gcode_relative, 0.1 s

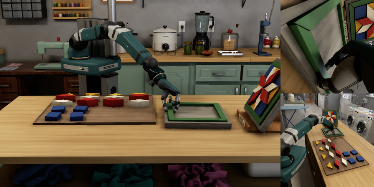R 281 776 38, 56 22 -80, -43 90 -6, 10, tips 13 31 124, 15 67 126, 6 43 65. Base. Camera 1498 1450 506, -79 -55 -27, -57 82 -1

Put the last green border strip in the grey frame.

G91 G1 X0.0 Y0.0 Z0.0 A0.0 B0.0 C0.0 S20.1
M100 (thumb) 0.6 -4.4 -0.2
M100 (index) 0.0 2.9 -1.1
M100 (middle) 0.0 0.6 4.2
